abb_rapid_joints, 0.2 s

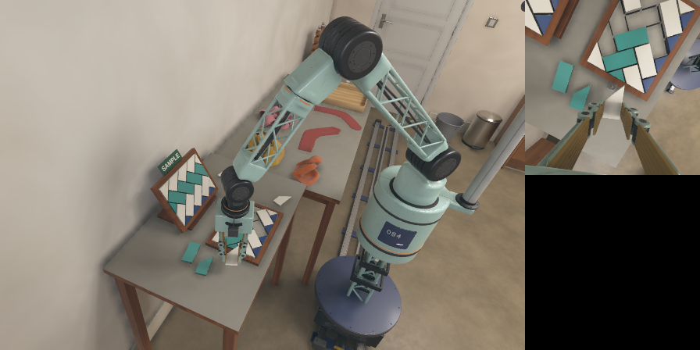R joints 47 46 105 2 28 109, 554 -560 86, 2 1 -100, -37 93 0, 41. Torso joints 227. Base. Camera 1214 -275 1084, -73 -23 -65, -38 92 10
MoveAbsJ [47.4,45.9,105.3,2.1,28.4,109.1], vmax, fine, tool0;
g_MoveTo 41.0;
Set_torso [226.8];
Set_base [0.0,0.0,0.0];

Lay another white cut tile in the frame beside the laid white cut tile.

MoveAbsJ [51.8,45.2,107.3,0.3,27.5,99.4], vmax, fine, tool0;
g_MoveTo 35.2;
Set_base [-0.1,0.0,0.0];
